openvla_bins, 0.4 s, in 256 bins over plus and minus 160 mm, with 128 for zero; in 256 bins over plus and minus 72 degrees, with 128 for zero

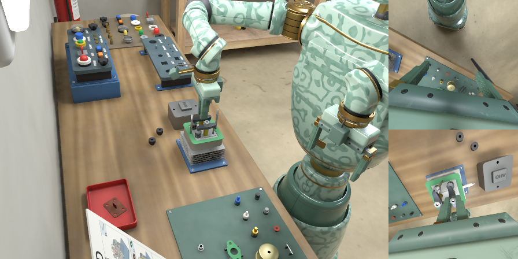R 25 -48 978, -5 75 66, -28 -64 71, 13. L 324 70 787, -7 76 65, 60 56 -58, 110. Base. Camera 740, 6 -76 -65

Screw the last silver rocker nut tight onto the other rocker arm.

127 128 128 122 189 181 0 128 128 128 128 128 128 255 128 128 128
